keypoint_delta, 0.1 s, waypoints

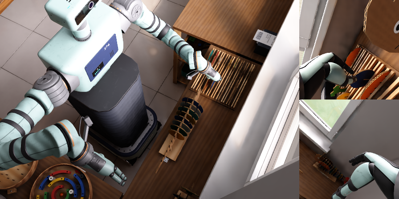R -168 813 141, 0 100 0, 82 0 -58, 81, tips 13 -10 103, 18 89 104, 3 90 105. L 237 1245 652, 15 95 27, -87 0 50, 2, tips 13 -29 105, 13 -50 106, 5 -37 63. Base. Camera 2091, -6 91 41, 100 7 0

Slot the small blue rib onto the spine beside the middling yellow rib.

R500500500501500500501501500 L500510501504500497497500502t500494499i501508499m500500500 B501499500
